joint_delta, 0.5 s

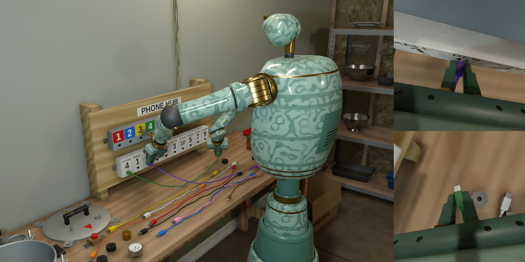R joints 78 0 -132 68 -143 85 -61, 491 -130 59, 32 -47 -82, -83 -56 -1, 15. L joints 73 48 -102 86 60 -50 75, 569 302 132, 52 0 -85, 1 -100 0, 14. Torso joints 449. Base. Camera -653 1362 818, 62 -72 -32, -76 -65 -2

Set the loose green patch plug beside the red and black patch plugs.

R479494528613546676744485 L500503499505502497501486 B500500500
